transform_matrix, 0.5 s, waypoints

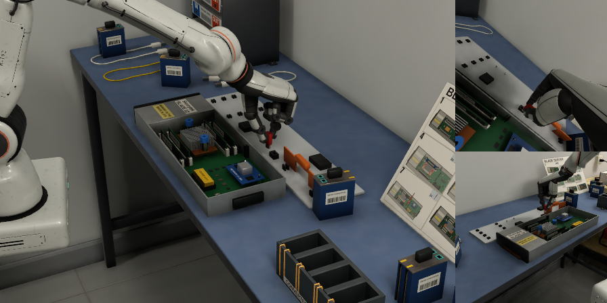R 666 33 959, 5 2 -100, 93 36 6, 0, tips 21 54 176, 23 80 178, 9 63 90, -14 60 80, -31 59 73. Base. Camera 286 -1494 1805, 16 86 -49, 98 -19 -2
matrix: -0.356 0.933 0.054 0.666 0.935 0.355 0.021 0.033 0.001 0.058 -0.998 0.959; gripper: 0.000; thumb: 0.021 0.054 0.176; index: 0.023 0.080 0.178; middle: 0.009 0.063 0.090; ring: -0.014 0.060 0.080; little: -0.031 0.059 0.073
base: 0.000 0.000 0.000

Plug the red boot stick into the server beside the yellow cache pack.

matrix: -0.287 0.956 0.055 0.610 0.958 0.286 0.022 -0.023 0.005 0.059 -0.998 0.985; thumb: 0.023 0.074 0.169; index: 0.026 0.061 0.171; middle: 0.009 0.064 0.089; little: -0.030 0.059 0.073
